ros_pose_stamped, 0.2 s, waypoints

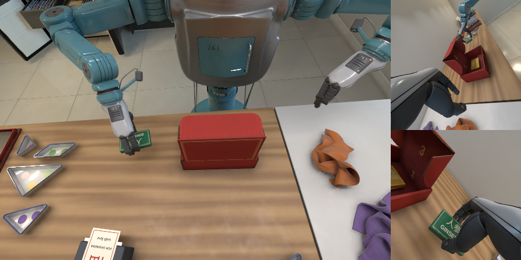R 533 -262 116, 1 0 -100, 94 35 1, 52, tips 15 11 125, 21 78 125, 4 78 126. L 419 269 193, 6 -7 -100, -64 76 -9, 14, tips 15 -27 125, 15 -67 126, 7 -43 74. Base. Camera 808 -10 633, -52 -11 -84, -10 99 -7
right_pose: {position: {x: 0.5327, y: -0.2619, z: 0.1157}, orientation: {x: 0.571, y: 0.821, z: 0.000, w: 0.004}}
right_gripper: {position: 0.0521}
right_thumb: {thumb_x: 0.0153, thumb_y: 0.0111, thumb_z: 0.1246}
right_index: {index_x: 0.0209, index_y: 0.0779, index_z: 0.1254}
right_middle: {middle_x: 0.0039, middle_y: 0.0784, middle_z: 0.1256}
left_pose: {position: {x: 0.4193, y: 0.2695, z: 0.1928}, orientation: {x: -0.341, y: 0.939, z: -0.042, w: 0.016}}
left_gripper: {position: 0.0138}
left_thumb: {thumb_x: 0.0146, thumb_y: -0.0265, thumb_z: 0.1248}
left_index: {index_x: 0.0152, index_y: -0.0673, index_z: 0.1258}
left_middle: {middle_x: 0.0067, middle_y: -0.0432, middle_z: 0.0745}
base: {forward: 0.0000, left: 0.0000, turn_left: 0.000}

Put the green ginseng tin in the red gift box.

right_pose: {position: {x: 0.4821, y: -0.2369, z: 0.1191}, orientation: {x: 0.442, y: 0.897, z: 0.000, w: -0.001}}
right_gripper: {position: 0.0371}
right_thumb: {thumb_x: 0.0172, thumb_y: 0.0382, thumb_z: 0.1195}
right_index: {index_x: 0.0204, index_y: 0.0597, index_z: 0.1216}
right_middle: {middle_x: 0.0041, middle_y: 0.0688, middle_z: 0.1236}
left_pose: {position: {x: 0.4192, y: 0.2696, z: 0.1930}, orientation: {x: -0.341, y: 0.939, z: -0.041, w: 0.016}}
left_gripper: {position: 0.0135}
left_thumb: {thumb_x: 0.0149, thumb_y: -0.0270, thumb_z: 0.1244}
left_index: {index_x: 0.0151, index_y: -0.0671, index_z: 0.1258}
left_middle: {middle_x: 0.0066, middle_y: -0.0433, middle_z: 0.0747}
